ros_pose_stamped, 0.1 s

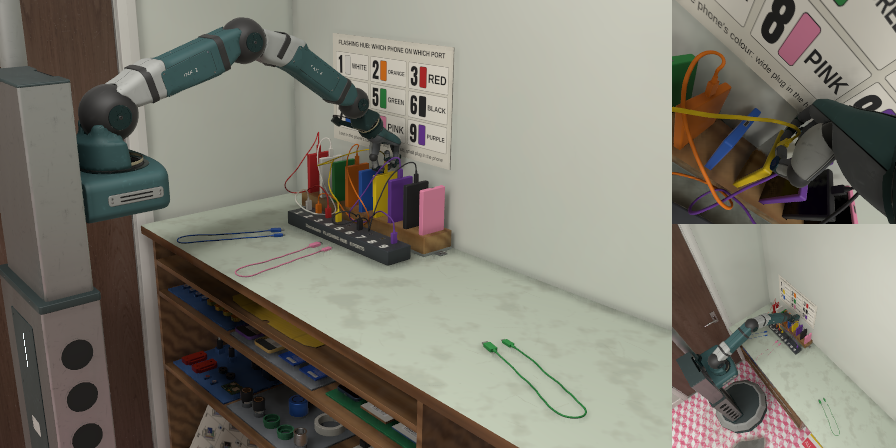R 816 47 167, 5 3 -100, 100 0 5, 1, tips 18 35 106, 19 58 108, 7 45 63. Base. Camera -550 -1573 732, 56 76 -32, 80 -60 -1
pose: {position: {x: 0.8157, y: 0.0466, z: 0.1667}, orientation: {x: 0.707, y: 0.707, z: 0.029, w: 0.006}}
gripper: {position: 0.0013}
thumb: {thumb_x: 0.0179, thumb_y: 0.0348, thumb_z: 0.1063}
index: {index_x: 0.0192, index_y: 0.0575, index_z: 0.1083}
middle: {middle_x: 0.0067, middle_y: 0.0447, middle_z: 0.0631}
base: {forward: 0.0000, left: 0.0000, turn_left: 0.000}

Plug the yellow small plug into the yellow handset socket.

pose: {position: {x: 0.8155, y: 0.0458, z: 0.1664}, orientation: {x: 0.705, y: 0.709, z: 0.027, w: 0.006}}
gripper: {position: 0.0006}
thumb: {thumb_x: 0.0179, thumb_y: 0.0388, thumb_z: 0.1033}
index: {index_x: 0.0192, index_y: 0.0545, index_z: 0.1053}
middle: {middle_x: 0.0067, middle_y: 0.0437, middle_z: 0.0701}
